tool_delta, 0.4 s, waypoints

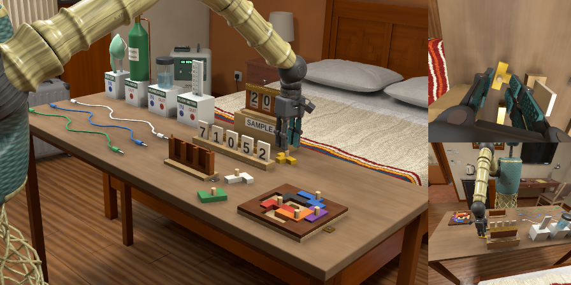R 238 598 1593, 0 100 0, -85 0 -53, 34. Camera 665, 1 36 93, 100 -1 0

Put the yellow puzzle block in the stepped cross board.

R501500529500500500500
